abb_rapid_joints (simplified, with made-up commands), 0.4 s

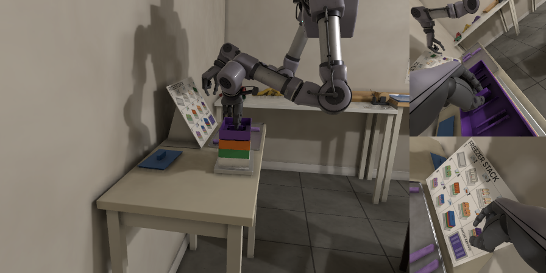R joints 12 9 107 28 -90 -31, 504 -258 190, -3 -5 -100, 78 62 -5, 12, tips 15 28 124, 22 66 125, 5 44 74, -11 40 66, -27 37 59. L joints -16 19 129 57 -97 -63, 292 210 151, 0 -4 -100, -8 100 -4, 7, tips 15 -36 124, 21 -58 125, 5 -58 125, -12 -43 56, -28 -40 51. Torso joints 718. Base. Camera 113 1366 455, 24 -93 -29, -97 -25 0
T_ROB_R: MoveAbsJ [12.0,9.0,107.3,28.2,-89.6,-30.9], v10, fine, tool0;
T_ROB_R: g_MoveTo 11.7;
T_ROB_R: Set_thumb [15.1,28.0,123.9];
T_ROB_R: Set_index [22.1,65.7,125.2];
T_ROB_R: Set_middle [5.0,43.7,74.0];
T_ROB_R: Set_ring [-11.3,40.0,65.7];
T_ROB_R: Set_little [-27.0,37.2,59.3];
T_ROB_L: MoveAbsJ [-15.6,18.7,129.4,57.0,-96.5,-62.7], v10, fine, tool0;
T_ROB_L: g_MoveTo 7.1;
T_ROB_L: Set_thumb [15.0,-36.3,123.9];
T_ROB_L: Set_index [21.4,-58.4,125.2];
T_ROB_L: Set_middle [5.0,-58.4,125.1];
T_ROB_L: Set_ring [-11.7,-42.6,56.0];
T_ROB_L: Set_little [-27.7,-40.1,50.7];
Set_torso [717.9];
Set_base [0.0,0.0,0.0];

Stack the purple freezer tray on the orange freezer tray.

T_ROB_R: Set_thumb [15.1,27.8,123.9];
T_ROB_R: Set_index [22.0,64.9,125.1];
T_ROB_R: Set_middle [5.0,43.7,73.3];
T_ROB_R: Set_ring [-11.5,39.9,65.2];
T_ROB_R: Set_little [-27.2,37.1,59.4];
T_ROB_L: MoveAbsJ [-15.6,18.2,128.8,56.4,-96.4,-63.5], v10, fine, tool0;
T_ROB_L: g_MoveTo 0.0;
T_ROB_L: Set_thumb [14.0,-32.2,123.9];
T_ROB_L: Set_index [21.4,-61.3,125.2];
T_ROB_L: Set_middle [5.0,-61.3,125.0];
T_ROB_L: Set_ring [-11.6,-42.6,55.9];
T_ROB_L: Set_little [-27.3,-39.3,51.1];
Set_base [-0.1,0.0,0.0];
